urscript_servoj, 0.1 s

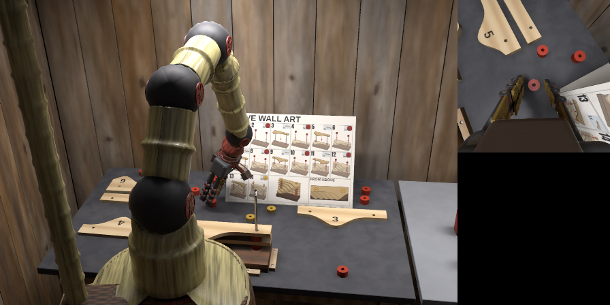R joints 17 32 40 80 52 31 -117, 655 -74 45, 24 34 -91, 81 -59 0, 49. Torso joints 289. Camera -888 -145 1015, 88 1 -47, -2 -100 -4
servoj([0.2963, 0.5499, 0.6967, 1.3941, 0.9059, 0.5345, -2.0413])
rq_move(161)
set_torso([0.289])

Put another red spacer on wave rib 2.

servoj([0.2999, 0.5586, 0.7256, 1.3746, 0.9548, 0.5207, -2.0888])
rq_move(224)
